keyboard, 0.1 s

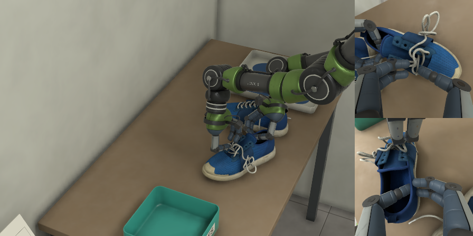R 223 1157 1476, -58 74 -33, -50 0 87, 1, tips 0 -10 129, 12 6 129, -12 10 130. L 152 1133 1413, 37 92 12, -60 34 -73, 15, tips 0 16 128, 12 -16 130, -12 -17 130. Base. Camera 1213, -1 59 81, 100 1 0

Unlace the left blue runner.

R> x1 L> d1 f1 x4 thumb 0 -4 -3 index 0 3 -2 middle 0 2 -2
